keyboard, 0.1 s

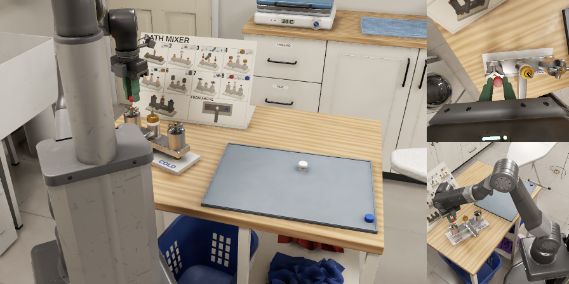R -247 567 1234, 0 100 -1, 81 -1 -59, 21. Base. Camera 737, 0 51 86, 100 0 0

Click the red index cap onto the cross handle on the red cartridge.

> a2 f5 w1 x11
